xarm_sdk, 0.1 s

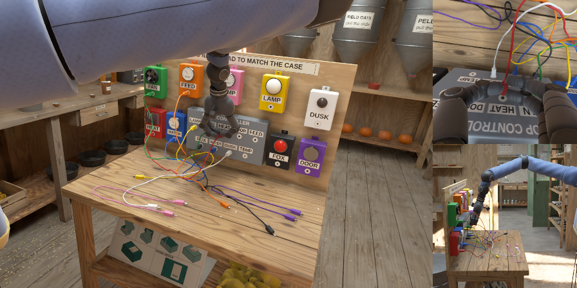R 881 -163 168, 31 8 -95, -22 97 1, 4, tips 0 -14 159, 15 11 160, -15 13 162. Base. Camera -6 -683 542, 80 48 -37, 54 -84 8
arm.set_servo_cartesian([881.2, -163.3, 168.4, 179.5, 18.4, -167.3])
arm.set_gripper_position(22)
arm.move_thumb(0.0, -14.4, 158.9)
arm.move_index(15.2, 11.2, 160.0)
arm.move_middle(-15.2, 13.0, 162.3)
base.move(0.0, 0.0, 0.0)

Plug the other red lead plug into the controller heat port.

arm.set_servo_cartesian([886.2, -162.6, 169.8, 179.4, 18.8, -166.9])
arm.set_gripper_position(0)
arm.move_thumb(0.0, -0.3, 149.9)
arm.move_index(15.2, 1.2, 153.9)
arm.move_middle(-15.2, -3.0, 153.2)
